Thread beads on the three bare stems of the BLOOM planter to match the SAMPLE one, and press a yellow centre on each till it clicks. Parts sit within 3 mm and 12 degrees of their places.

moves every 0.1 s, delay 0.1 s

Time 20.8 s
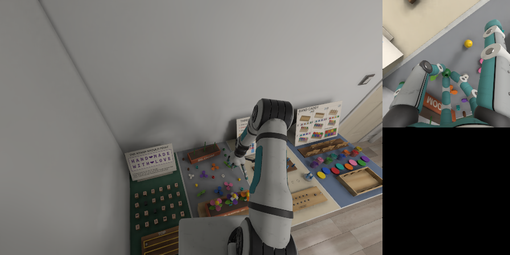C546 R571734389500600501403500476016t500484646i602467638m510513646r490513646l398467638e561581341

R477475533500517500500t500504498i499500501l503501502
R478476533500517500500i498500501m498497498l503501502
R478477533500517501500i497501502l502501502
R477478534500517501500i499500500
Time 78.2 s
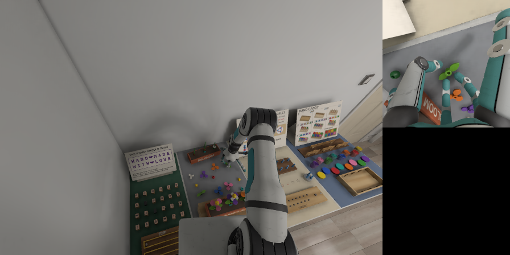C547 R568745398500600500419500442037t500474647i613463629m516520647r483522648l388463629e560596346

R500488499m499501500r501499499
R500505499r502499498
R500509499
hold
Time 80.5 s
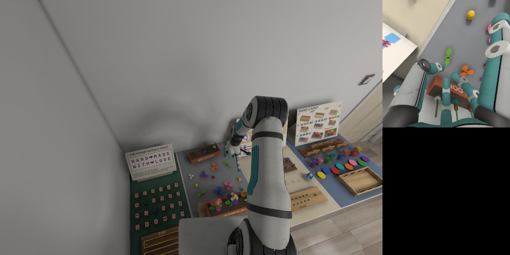C546 R567725398500600501400500503023t500480646i610464631m511516646r488517646l392465634e558579340

R500483499499517500500l494498494
R500483499499518500500
R500484498500518500500l496498496
R500484498500517500500l498499498
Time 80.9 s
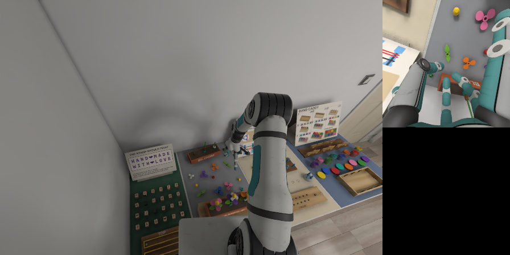C546 R567717398500600500406500533025t500479646i612464629m512517647r488517646l390464632e558573336

R500483499500517500500l498499498
R500483499500517500500l497499497
R499484499500517500500
R499484499500517500500
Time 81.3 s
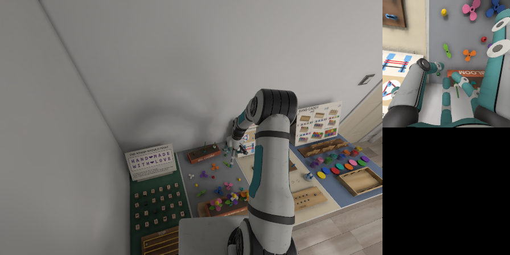C546 R567710398500600500418500557025t500479646i612464629m512517647r488517646l390464631e557568333

R499486498500517500500l497499497
R499497498500517500500
R499510498500517501500
R500516499500517501500
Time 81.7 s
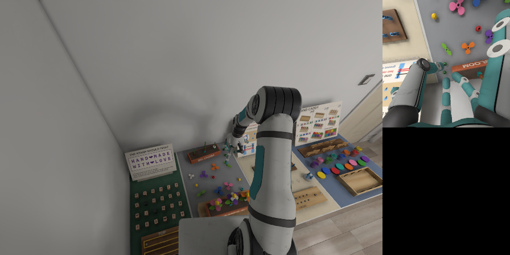C546 R566707398500600500436500577025t500479646i612464629m512517647r488517646l389464631e557567333

R501515499500518500500
R500515499500518500500
R500515499500517500500
R500515499500517500500
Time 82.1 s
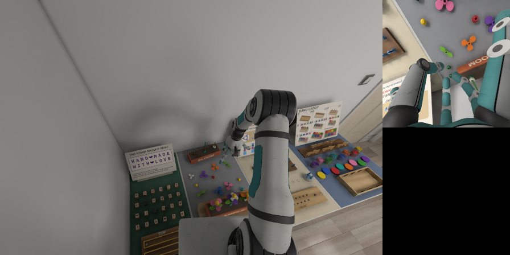C546 R566715398500600500459500591025t500479646i612464629m512517647r488517646l389464630e557572336

R500515499500517500500
R500515499500517500500
R501515499501517500500
R500515499501517500500
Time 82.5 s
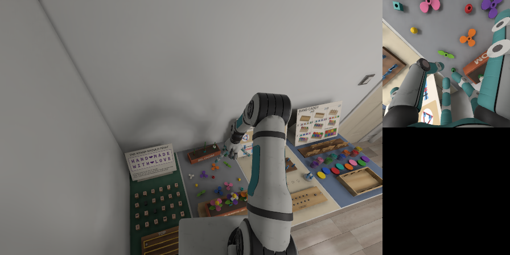C546 R566722398500600500485500599025t500479646i612464629m512517647r488517646l389464630e558577339

R500515499500517500500
R500515499500517500500
R501515499500517500500
R501515499500517500500
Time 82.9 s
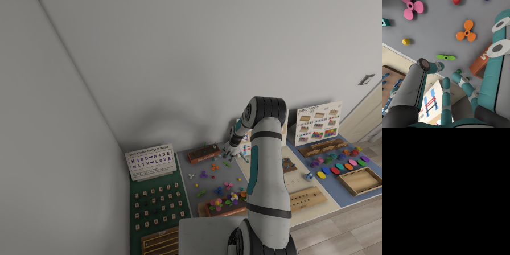C546 R566729397500600500511500599025t500479646i612464629m512517647r488517646l389464630e558582342

R500515499501518500500
R500515499501518500500
R500514499500517500500
R500514499500516500500
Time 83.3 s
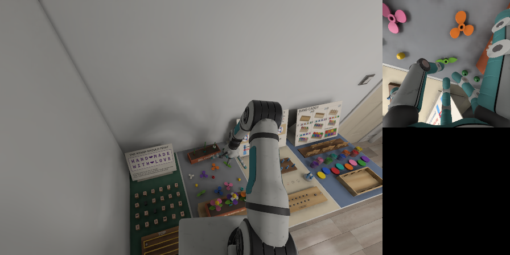C546 R566736397500600500538500593025t500479646i612464629m512517647r488517646l389464630e558588344

R500513499500515500500
R501511499500513500500
R501508499501510500500
R500504499501505500500
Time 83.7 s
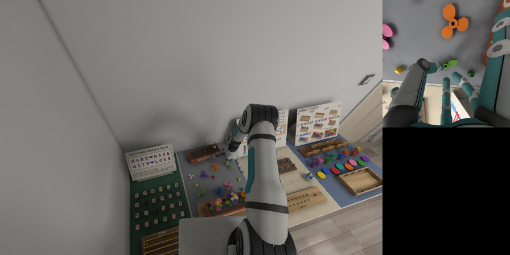C546 R566742397500600500557500582025t500479646i612464629m512517647r488517646l389464630e559592345

hold
hold
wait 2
R501502499500499500500
R501505499500498500500
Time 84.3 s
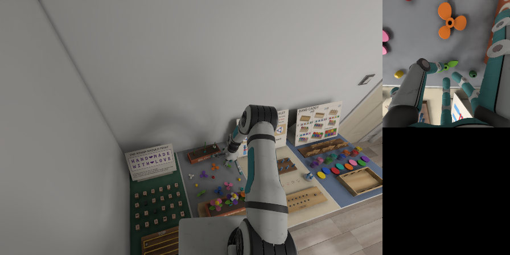C546 R566743397500600500559500581025t500479646i612464629m512517647r488517646l389464630e558592346

R501510499500498500500
R501513499
R500511499
R500508499
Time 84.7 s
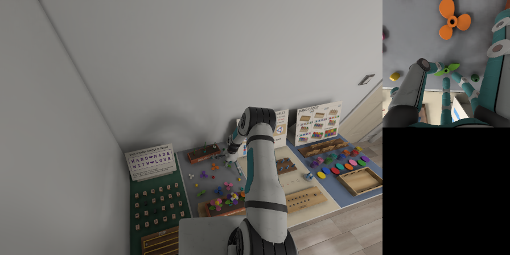C546 R566748397500600500557500582025t500479646i612464629m512517647r488517646l389464630e559597347

hold
hold
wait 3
Rt500503500m498498500r501497500l499500499
Rt500506500m497496500r503495500
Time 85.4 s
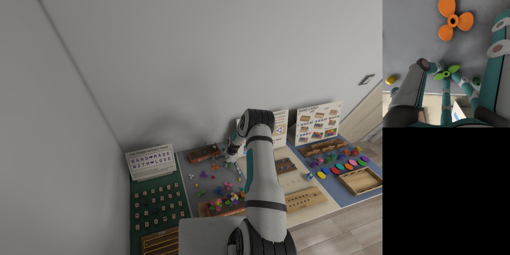C546 R566749397500600500557500582025t500480646i612464629m512516647r488517646l389464631e559598347

Rr505492500
Rt500505500m497496500r503496500
Rt500499500m497496500r503496500
Rt500503498m499498498r501498498
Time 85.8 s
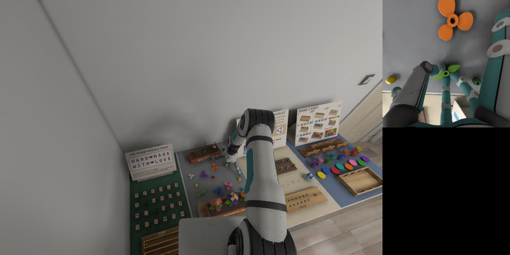C546 R566749397500600500557500582015t500484647i612464629m509513647r491512647l390464632e559598347

Rt500505497i495501504m499497497r502497497l501500500
Ri494502505m499498498l503501502
Rt500505498i494502505m499497499r501497499l503501503
Ri494502504r501497499l502500501
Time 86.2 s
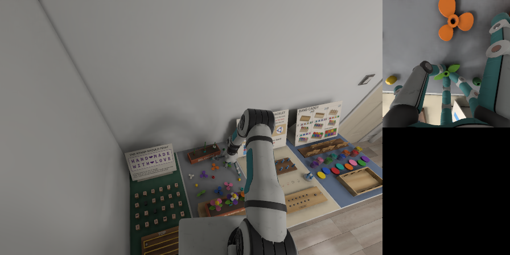C546 R566749397500600500557500582012t500485646i608465633m508512646r493511646l394466636e559598347

R500494499500499500500i494502504m499497499
R500484499500498500500t500503499m500498499
R498471500500494500500l503501502
R493461501500488500500
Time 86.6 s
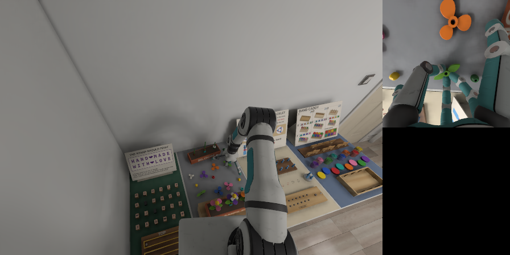C546 R566745397500600500555500584012t500485647i602467637m508512646r493511646l396466636e559595346

R485457503500485500500t500504498i499500501
R478459505500484500500
R472463506499484500500
R468467507499484500500i499501501m499497499l502501501
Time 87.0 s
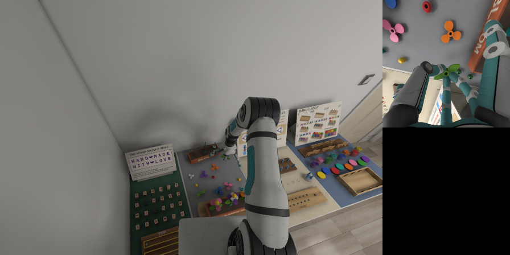C546 R556725400500600500532500595012t500485647i601467638m508512646r493511646l398467638e552579341

R465470509500483500500t500505498i498501502l503501502
R462474509500483501500t500504498m500498499
R460477509500484501500i499500501l500501500
R458480510500484500500t500503498i501500499l499500499
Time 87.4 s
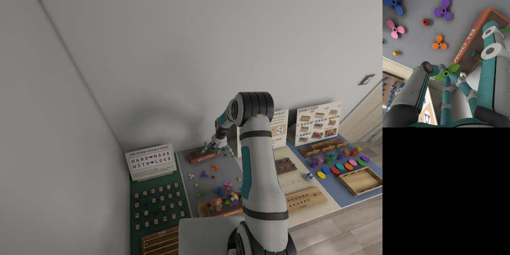C546 R540713404500600500506500600012t500485647i599468640m508512646r493511646l401468640e543573337

R457484510499484500500
R457487510500484501500l498499499
R456492510500484501500
R456498510500484500500
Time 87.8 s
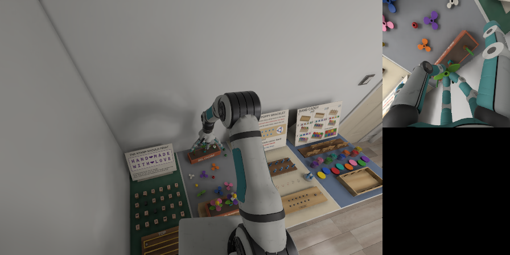C546 R520708409500600500481500598012t500485646i601468639m508512646r493511646l398467638e533574337

R464505508500485500500
R478512505500489501500
R491512502500493501500
R498506500
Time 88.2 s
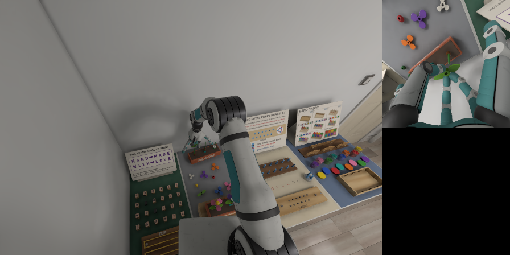C546 R509712411500600499465501594012t500485646i601467638m508512646r493511646l398467638e528579338

hold
hold
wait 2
R498501496
R495503493501500500500
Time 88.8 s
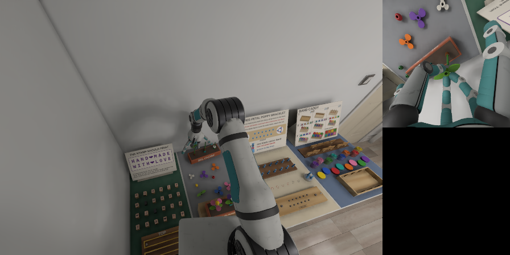C546 R508713411500600500464500593012t500485646i601467638m508512646r493511646l398467638e527580339

R497504494
R500506497
R501508499
R501509500
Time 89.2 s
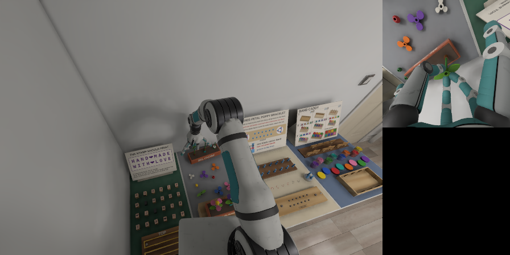C546 R507715410500600500464500593012t500485646i601467638m508512646r493511646l398467638e526581339

R501510499
R501512499
R501518499
R501524499
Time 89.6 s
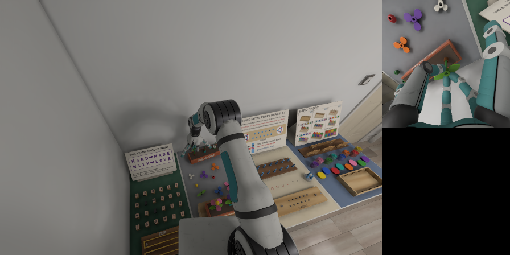C546 R507721410500600500464500593012t500485646i601467638m508512646r493511646l398467638e526586341

R501523499
R501517499
R501509499
hold
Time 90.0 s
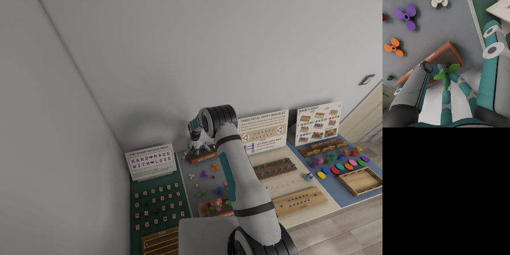C546 R507730410500600500464500593012t500485646i601467638m508512646r493511646l398467638e525592343

hold
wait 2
Rt500502499m501498500r500498499
R501500499t500501500m500499500r500499500
R501499499t500499500m500501500r500501500
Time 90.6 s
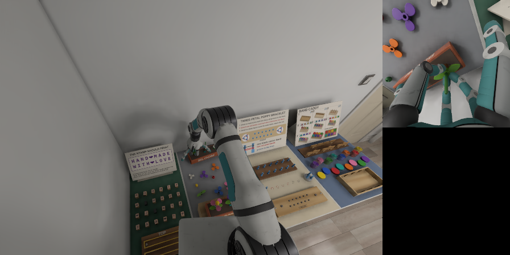C546 R507731410500600500464500593012t500485646i601467638m508512646r493511646l398467638e525592344

Rr499501500
Rm501501500
Rt500499500m501501500r499501500
Rt500497500m503503500r498503500
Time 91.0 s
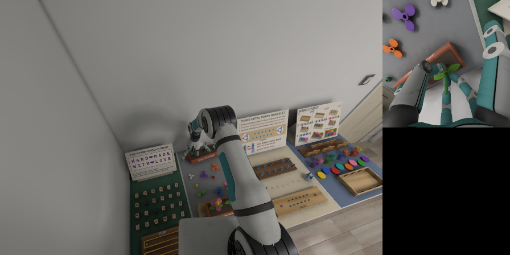C546 R507731410500600500464500593015t500483646i601467638m508513646r492512646l398467638e525592344

Rt500496500i501500500r497503500l499500499
Ri506498496r497504500l494498496
R501497499i509497494m502502501r497503501l492497494
R501487499500502500500i508497493l492497493
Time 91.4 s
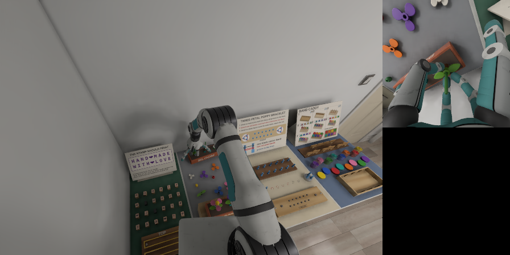C546 R507731410500600500464500593023t500480647i604466636m511516646r490516646l395466636e525592343

R501475499500504499500i506498495l495498495
R500464499501509498500i504499496r499500500l496499496
R502457499502515497500l498500498
R511456499502517497500i501499499
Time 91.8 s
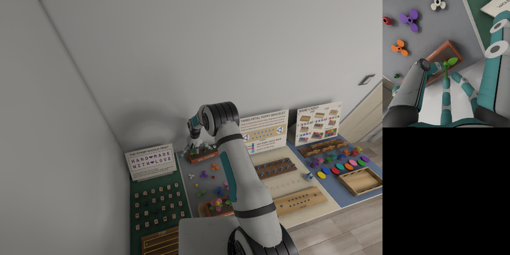C546 R507719410502600501474499597025t500479647i611464630m512517647r488517647l391464633e525581339

R521459499502517496500
R530466499501517496500l495498495
R537473499501517496500
R542479499501518496500
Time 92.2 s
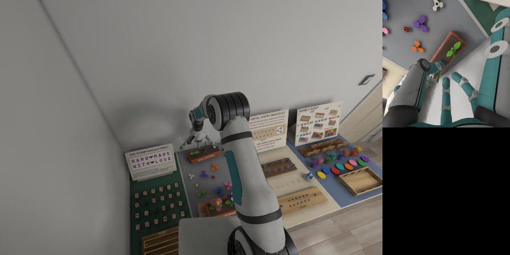C546 R517702410508600503500497600025t500479647i613463629m512517647r488517647l392465634e531570334

R544483499501518496500
R545488498500517495500l498499498
R546492499500517495500l498499498
R547496500500517496500
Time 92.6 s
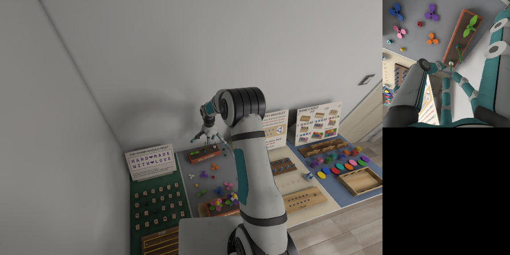C546 R537696410515599501527495596025t500479647i613463629m512517647r488517647l392465633e538567333

R547501499499517496500
R546507499499517495500l496499496
R544512499499517495500
R541519499499517495500
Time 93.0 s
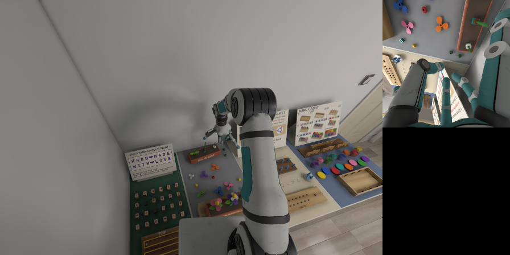C546 R557698410521598495551494586025t500479647i613463629m512517647r488517647l392465633e546571336

R538526499499517496500
R532532500499517496500
R525537499498517496500l494498494
R518541499498517496500
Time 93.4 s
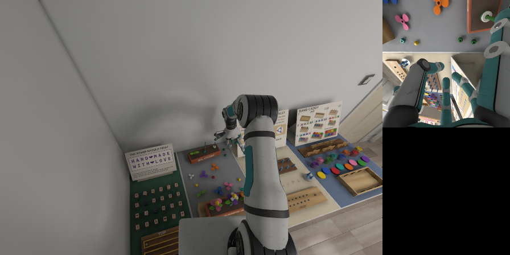C546 R572710410524596486572492569025t500479647i613463629m512517647r488517647l392465633e552584343

R512542500498516496500l496499496
R506535500499513497500l496499496
R502526499499510498500
R501513498l496499496
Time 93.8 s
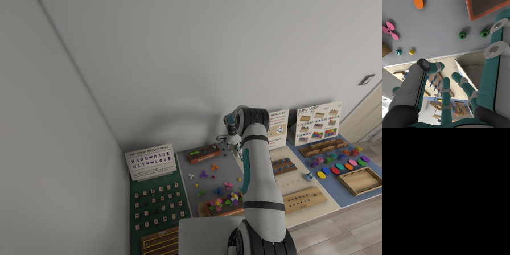C547 R577727409525594477585490552025t500479647i613463629m512517647r488517647l391464632e554601348

hold
R500499499501500500500
hold
hold
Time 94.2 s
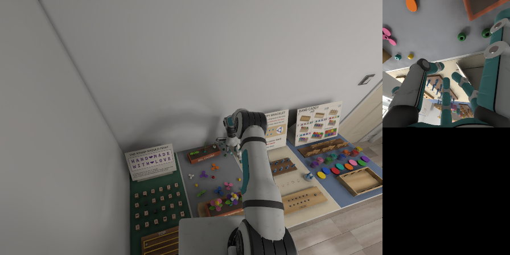C546 R577730409525594477586490549025t500479647i613463629m512517647r488517647l390464632e554602349

hold
R501503500
R500508500
R500510499
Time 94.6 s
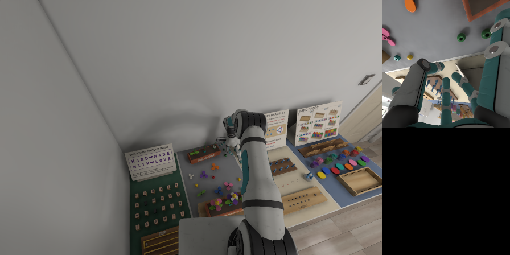C546 R577731409525594477586490550025t500479647i613463629m512517647r488517647l390464632e554602349

R500508499
R499506498
R499504498
R498503498
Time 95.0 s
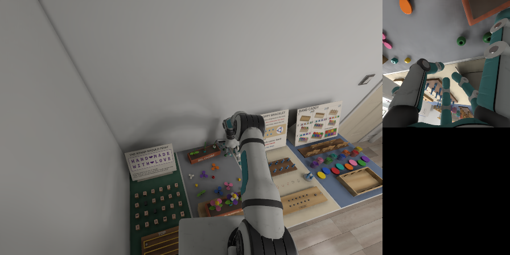C546 R576735409525594477586490550025t500479647i613463629m512517647r488517647l390464632e554606349

R497502498
R495502497
R495503497
R495502497i499498500
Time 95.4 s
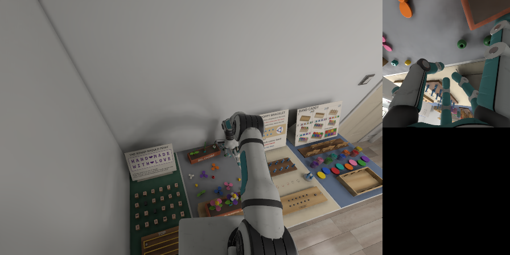C546 R575736409525594477587489549025t500479647i612466631m512517647r488517647l390464632e553606350

R494501496
R493500496i500496498
R493500495i503494496
R493500495i503494496
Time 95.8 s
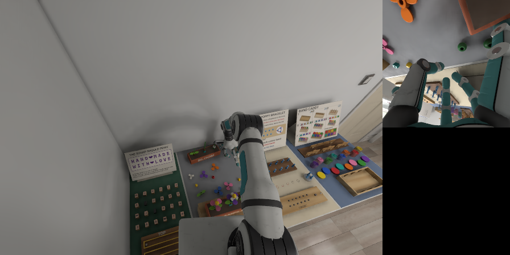C547 R573736408524594477587489547025t500479647i610471633m512517647r488517647l390464632e552606349

R493500495i503492496
R492500496i504490494
R492500496i505489493
R492500495i505488493
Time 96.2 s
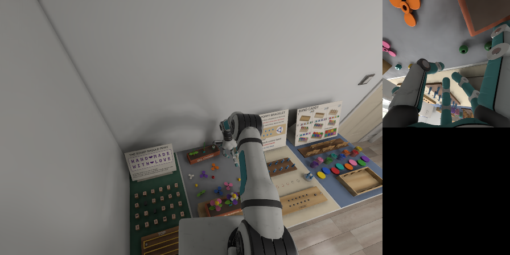C546 R571736407524594477588489547025t500479647i610471633m512517647r488517647l390464632e551605349

R492500495i506487492
Ri505487491
Ri504489492
Ri504490492
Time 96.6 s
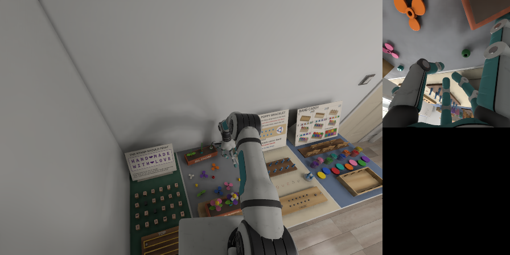C547 R569737406525594476587489548025t500479647i613463629m512517647r488517647l390464632e550605349

Ri506491491
Ri504492493
Ri505494492
Ri505494492
